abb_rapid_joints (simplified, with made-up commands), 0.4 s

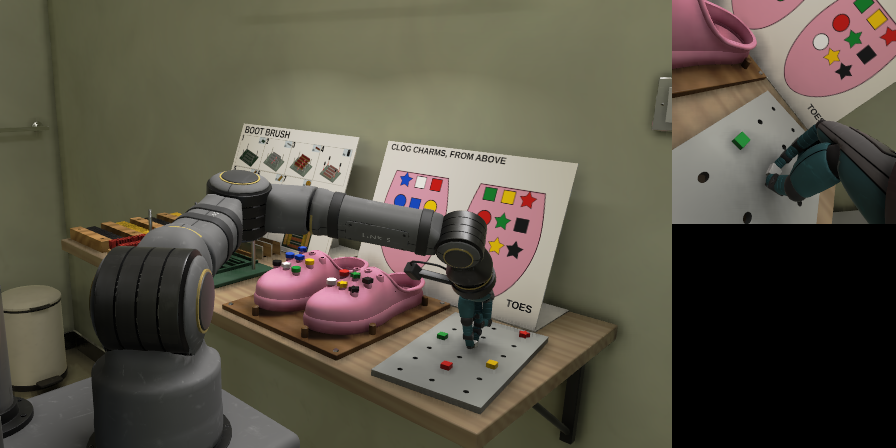R joints -41 80 -85 100 117 70 -75, 570 -75 14, 0 0 -100, 99 13 0, 3, tips 13 27 104, 13 49 105, 5 37 58. Torso joints 531. Base. Camera -238 -530 420, 71 67 -24, 69 -72 3
MoveAbsJ [-41.0,80.0,-84.7,100.4,116.8,70.2,-74.6], v10, fine, tool0;
g_MoveTo 3.4;
Set_thumb [12.6,27.1,104.0];
Set_index [13.2,49.3,105.5];
Set_middle [5.5,36.9,58.1];
Set_torso [530.7];
Set_base [0.0,0.0,0.0];

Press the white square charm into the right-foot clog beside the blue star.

MoveAbsJ [-48.6,76.4,-91.5,102.3,109.9,71.7,-66.7], v150, fine, tool0;
g_MoveTo 0.0;
Set_thumb [13.0,34.6,101.9];
Set_index [14.1,41.4,102.2];
Set_middle [5.5,36.9,54.9];
Set_base [0.0,-0.1,0.0];
